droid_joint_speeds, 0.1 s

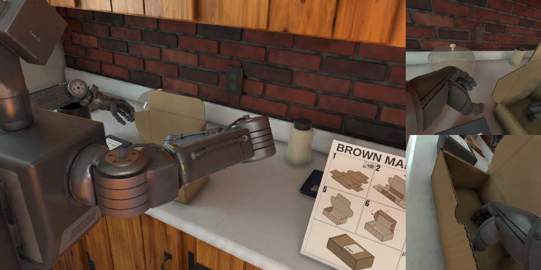R joints 89 31 -116 107 43 -42 65, 498 -29 915, 1 0 -100, 81 59 1, 47, tips 12 10 104, 18 69 105, 3 69 105, -11 69 102, -23 71 92. L joints 59 51 -55 81 103 -48 19, 612 191 1051, -11 -72 -68, -99 16 0, 40, tips 13 -13 104, 18 -65 105, 3 -66 105, -10 -66 102, -23 -68 92. Torso joints 779. Base. Camera -331 -542 1589, 81 38 -46, 42 -91 0

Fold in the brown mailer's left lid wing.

[0.00, 0.00, 0.00, 0.00, 0.00, -0.01, 0.00, 0.44, 0.000, 0.000, 0.000, 0.000, 0.000, 0.000, 0.000, 0.000, 0.000, 0.000, 0.000, 0.000, 0.000, 0.000, 0.000, 0.08, -0.39, -0.09, -0.26, -0.28, 0.28, 0.35, 0.51, 0.000, 0.000, 0.000, 0.000, 0.000, 0.000, 0.000, 0.000, 0.000, 0.000, 0.000, 0.000, 0.000, 0.000, 0.000, 0.000, 0.000, 0.000, 0.00]
